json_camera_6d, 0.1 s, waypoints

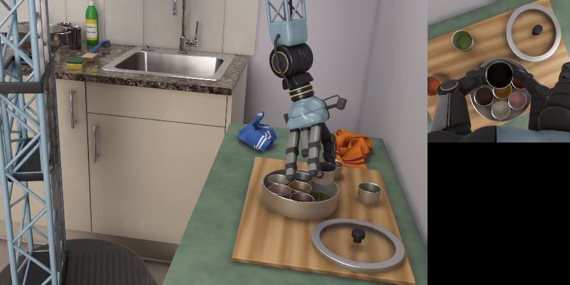R 278 56 1293, 31 95 5, -56 23 -79, 52, tips 0 -37 175, 30 124 157, 0 38 179, -30 124 157. Camera 642, 5 -93 -37
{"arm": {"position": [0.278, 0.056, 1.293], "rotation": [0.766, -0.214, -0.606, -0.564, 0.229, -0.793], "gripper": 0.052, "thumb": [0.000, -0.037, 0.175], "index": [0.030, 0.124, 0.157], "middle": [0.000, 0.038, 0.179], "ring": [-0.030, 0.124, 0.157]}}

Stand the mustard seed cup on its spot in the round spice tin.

{"arm": {"position": [0.278, 0.074, 1.278], "rotation": [0.774, -0.229, -0.590, -0.545, 0.234, -0.805], "gripper": 0.037, "thumb": [0.000, -0.032, 0.174], "index": [0.030, 0.124, 0.157], "middle": [0.000, 0.031, 0.178], "ring": [-0.030, 0.124, 0.157]}}
